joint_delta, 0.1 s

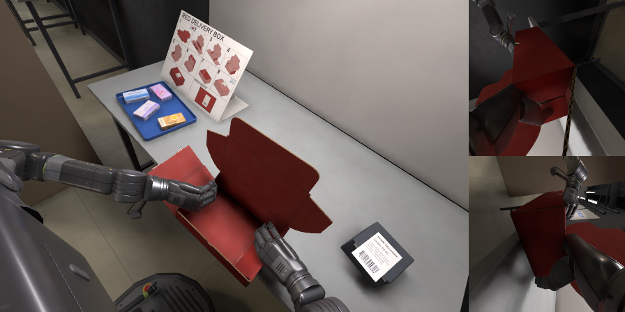R joints 48 64 -75 123 70 -18 -61, 402 -110 35, 66 26 -70, -20 96 17, 59, tips 15 11 125, 21 86 126, 4 83 126, -12 84 122, -28 85 109. L joints 7 55 -43 137 1 -31 -30, 381 121 51, 90 0 -44, -1 100 -3, 0, tips 15 -39 124, 22 -50 126, 4 -51 125, -13 -50 121, -28 -49 110. Torso joints 297. Base. Camera 148 -109 635, 52 36 -78, 68 -73 11

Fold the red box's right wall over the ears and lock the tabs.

R499498483481523520462498t500500500i500495500m500500500r500500500l500500500 L496496499492492505497501t506465481i496528484m500504498r501503499l500500500 B500500500
